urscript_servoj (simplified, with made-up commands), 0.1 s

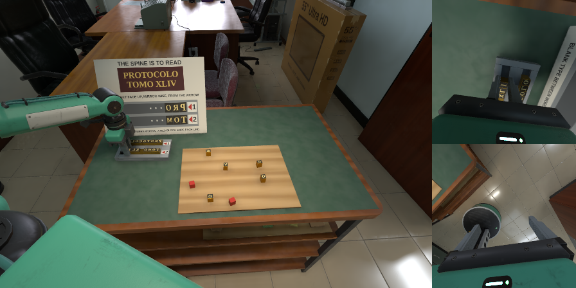R joints 154 79 -131 123 -69 103 -138, 404 -413 325, 0 0 -100, 0 -100 0, 110. L joints 67 84 -84 101 84 -75 -47, 473 558 36, -1 0 -100, 90 43 -1, 17. Torso joints 558. Base. Head 25 45. Camera 127 35 601, 64 30 -71, 42 -91 0
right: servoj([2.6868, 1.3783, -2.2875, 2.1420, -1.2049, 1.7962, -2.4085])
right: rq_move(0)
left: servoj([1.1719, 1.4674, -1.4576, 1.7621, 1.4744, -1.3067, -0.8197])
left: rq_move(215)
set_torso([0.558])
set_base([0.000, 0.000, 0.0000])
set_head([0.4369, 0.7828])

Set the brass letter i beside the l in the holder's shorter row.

left: servoj([1.1718, 1.4670, -1.4575, 1.7618, 1.4750, -1.3076, -0.8199])
left: rq_move(180)
